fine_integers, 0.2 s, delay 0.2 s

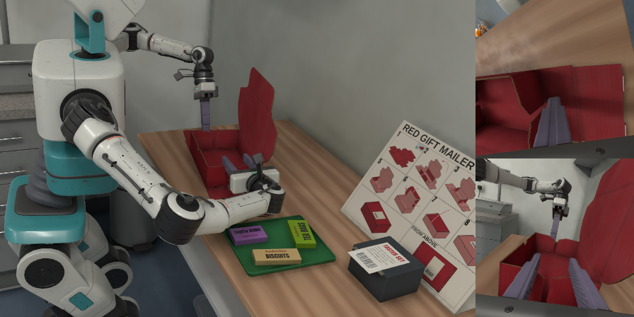R 455 -91 80, -3 99 -10, 100 4 5, 53. L 438 179 38, 1 -43 -90, 3 90 -43, 0. Base. Camera 14 -1312 748, 31 84 -45, 95 -29 10
45480,-9091,8025,-12298,-13424,-11713,5258,43768,17896,3787,367,30512,-6827,0,0,0,0

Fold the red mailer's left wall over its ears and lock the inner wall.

46199,-9699,5484,-12888,-13370,-11417,5518,45192,26836,3394,253,31322,-1682,0,1,-8,-5
